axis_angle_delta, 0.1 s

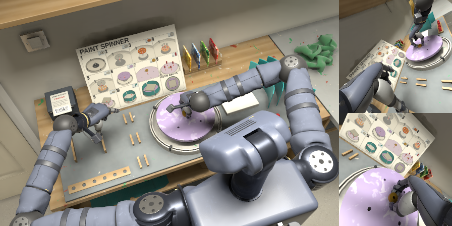R 529 -20 95, -1 1 -100, 100 -4 -1, 20, tips 14 29 124, 24 65 126, 7 63 125, -10 43 56, -22 42 51. L 517 287 179, 16 -19 -97, -63 74 -25, 72, tips 15 13 123, 16 -105 124, 6 -43 74, -10 -40 67, -21 -39 60. Base. Camera -209 246 1199, 56 -15 -82, -30 -95 -3

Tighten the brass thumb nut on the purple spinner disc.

right position: 0.0 0.2 0.0; rotation: -0.02 0.00 -1.00 26.2; gripper: 0.6; thumb: 0.3 1.4 -0.4; index: -0.1 -0.9 -0.2; middle: 0.0 -0.5 -0.2; ring: 0.0 0.0 0.0; little: 0.0 0.0 0.0
left position: 0.0 0.1 0.0; rotation: -0.95 0.25 -0.21 0.1; gripper: 7.2; thumb: 0.0 0.0 0.0; index: 0.0 0.0 0.0; middle: 0.0 0.0 0.0; ring: 0.0 0.0 0.0; little: 0.1 0.1 0.1
base: 0.0 0.0 0.0
